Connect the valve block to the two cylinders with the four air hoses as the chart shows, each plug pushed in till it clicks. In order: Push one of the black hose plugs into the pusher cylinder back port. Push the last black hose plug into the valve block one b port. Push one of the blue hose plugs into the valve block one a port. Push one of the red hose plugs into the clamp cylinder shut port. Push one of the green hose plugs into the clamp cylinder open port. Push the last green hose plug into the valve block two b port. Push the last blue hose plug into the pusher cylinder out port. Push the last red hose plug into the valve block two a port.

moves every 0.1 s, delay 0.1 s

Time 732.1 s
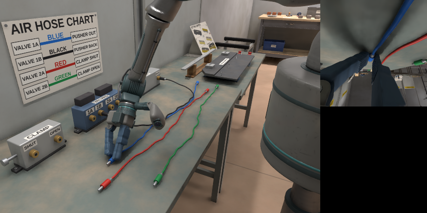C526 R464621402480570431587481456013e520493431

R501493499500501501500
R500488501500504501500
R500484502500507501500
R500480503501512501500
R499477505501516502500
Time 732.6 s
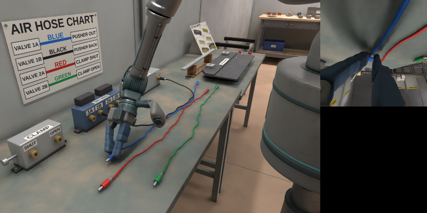C526 R464617403475569433584482450013e521486431

R498477508502518502500
R498478512501518502500
R497481515501519501500
R497483519502519501500
R497487521502519502500
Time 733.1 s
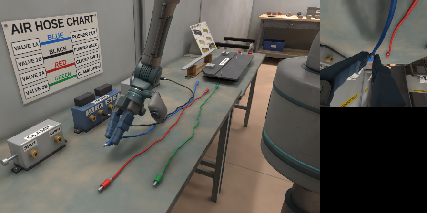C526 R462607408453570446564485425013e525472431

R498490523502518502500
R497493524502519501500
R497495525502519501500
R497497525503519501500
R497500525503519501500
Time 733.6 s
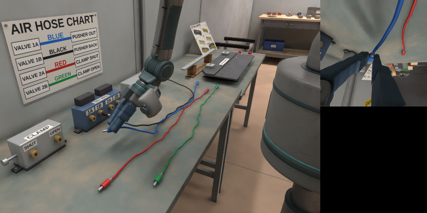C526 R460603420437570467536489408013e527467432

R496501525503519501500
R496504524503519501500
R495506524503519500500
R494507523503519500500
R492508522503519500500
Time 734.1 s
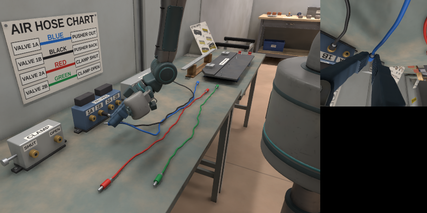C526 R457606433430571492504493400013e525469429

R491508520503519500500
R490508518503519500500
R489506516503519500500
R489505513503518500500
R490504510503517499500
